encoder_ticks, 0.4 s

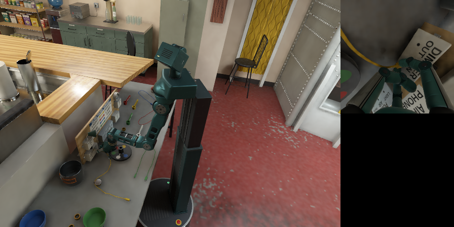R joints 28 7 90 1 -91 -2, 490 -206 41, 66 -30 -69, 62 -31 72, 20, tips 0 29 104, 11 6 148, -12 7 148. Torso joints 704. Base. Camera 322 937 1269, -23 -76 -61, -97 23 8
2363,2131,3068,2061,1013,2023,20,0,29,104,11,6,148,-12,7,148,704,0,0,2048

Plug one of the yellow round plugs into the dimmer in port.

2359,2164,3026,2056,1025,2026,6,0,29,103,-2,-1,140,2,-1,140,704,0,0,2048
